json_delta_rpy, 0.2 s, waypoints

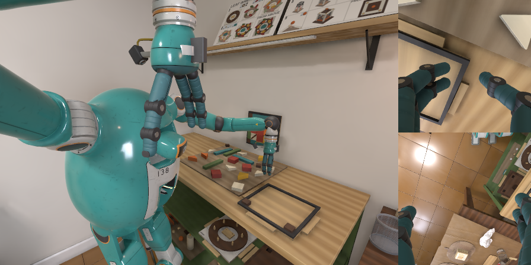R 327 -250 451, 0 0 -100, 0 100 0, 126, tips 0 -75 146, 12 74 147, -12 74 147. L 457 408 85, 5 -15 -99, 17 98 -14, 38, tips 0 28 145, 12 -27 147, -12 -27 147. Base. Camera 472 -506 534, -38 88 -28, 92 39 0

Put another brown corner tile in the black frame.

{"right": {"position": {"x": 0.7, "y": 0.3, "z": -0.9}, "rotation": {"roll": 0.1, "pitch": -0.2, "yaw": 0.0}}, "left": {"position": {"x": -21.4, "y": 62.7, "z": -3.1}, "rotation": {"roll": 3.0, "pitch": 0.7, "yaw": 4.5}, "thumb": {"thumb_x": 0.0, "thumb_y": 0.1, "thumb_z": 0.0}, "index": {"index_x": 0.0, "index_y": -0.6, "index_z": -0.1}, "middle": {"middle_x": 0.0, "middle_y": 0.1, "middle_z": -0.1}}, "base": {"forward": -0.1, "left": -0.1, "turn_left": 0.0}}
